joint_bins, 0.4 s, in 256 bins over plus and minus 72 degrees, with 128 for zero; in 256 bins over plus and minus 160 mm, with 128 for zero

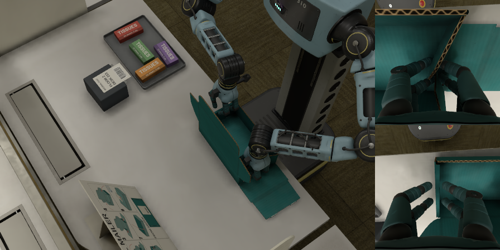R joints 41 15 -71 107 -140 102 169, 360 5 834, 9 0 -100, 5 100 0, 17, tips 18 -17 130, 19 16 129, -19 16 130, -19 -17 130. L joints 39 55 -70 108 57 -77 -42, 391 228 764, -1 -1 -100, 6 100 -1, 0, tips 18 -1 127, 19 -16 128, -19 -7 126, -19 8 127. Torso joints 711. Base. Camera 948 687 2316, -27 -41 -87, -82 57 -2

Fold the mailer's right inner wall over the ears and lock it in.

126 133 130 129 131 127 125 55 128 126 129 128 129 128 128 129 128 128 127 128 128 128 128 128 128 128 128 0 128 128 128 128 128 128 128 128 128 128 128 128 128 128 128 128
